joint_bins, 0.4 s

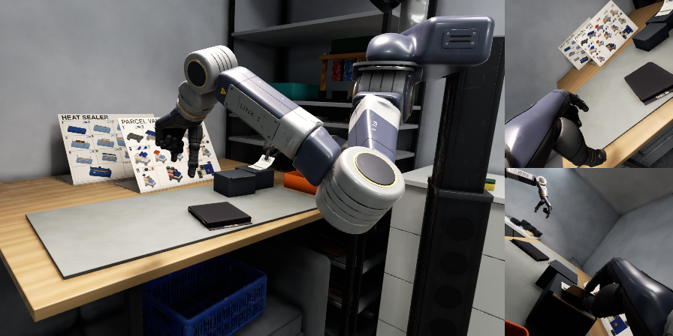R joints 69 53 -48 45 118 -98 -94, 495 -401 118, 35 62 -71, 35 62 71, 0, tips 16 42 123, 17 53 125, 6 45 63, -10 42 56, -22 42 51. L joints 81 67 -61 101 90 -78 -24, 466 329 221, 14 -10 -99, -80 57 -17, 50, tips 15 -2 124, 15 -91 125, 6 -43 74, -10 -40 66, -21 -39 59. Torso joints 623. Base. Camera 95 957 363, 32 -93 -20, -94 -33 4

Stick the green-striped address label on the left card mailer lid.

129 130 133 149 129 133 150 0 128 128 128 128 128 128 128 128 128 128 128 128 128 128 128 128 128 128 128 128 128 128 133 128 128 128 128 128 128 128 128 128 128 128 128 128 128 128 128 128 128 128
